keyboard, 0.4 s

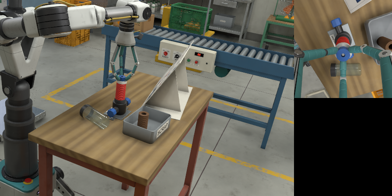R -44 528 1343, 0 100 0, 24 0 -97, 24, tips 0 -18 198, 17 9 199, -15 9 199. Camera 704, 5 41 91, 99 -12 0

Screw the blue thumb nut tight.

> e43 x15 thumb 0 3 -1 index -4 -1 -2 middle 4 -2 -2
